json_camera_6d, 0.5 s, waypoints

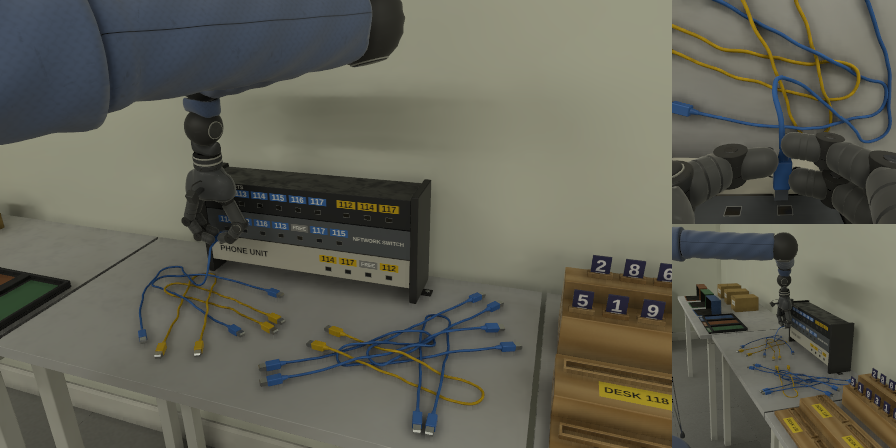R -265 35 1244, 0 87 49, -93 -18 32, 5, tips 0 -16 160, 15 7 161, -15 15 160. Base. Camera 624, -4 -92 -39
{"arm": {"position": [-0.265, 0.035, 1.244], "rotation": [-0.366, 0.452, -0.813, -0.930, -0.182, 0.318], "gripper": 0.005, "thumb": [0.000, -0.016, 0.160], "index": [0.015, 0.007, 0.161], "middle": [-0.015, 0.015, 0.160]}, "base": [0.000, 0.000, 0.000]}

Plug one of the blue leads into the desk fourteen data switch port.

{"arm": {"position": [-0.267, 0.032, 1.248], "rotation": [-0.366, 0.451, -0.814, -0.931, -0.175, 0.321], "gripper": 0.000, "thumb": [0.000, 0.001, 0.149], "index": [0.015, -0.007, 0.152], "middle": [-0.015, 0.002, 0.154]}, "base": [0.000, 0.000, 0.000]}
